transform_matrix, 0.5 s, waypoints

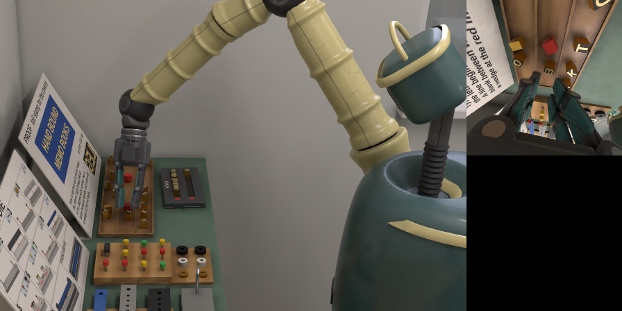R 712 -253 69, -4 46 -89, -100 -9 0, 24. Base. Camera 214 1326 997, 14 -89 -43, -98 -18 5
matrix: 0.076 -0.996 -0.041 0.712 -0.882 -0.087 0.464 -0.253 -0.465 0.001 -0.885 0.069; gripper: 0.024
base: 0.000 0.000 0.000

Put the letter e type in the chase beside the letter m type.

matrix: 0.074 -0.997 -0.037 0.713 -0.880 -0.083 0.468 -0.250 -0.469 -0.003 -0.883 0.068
base: 0.000 0.000 0.001
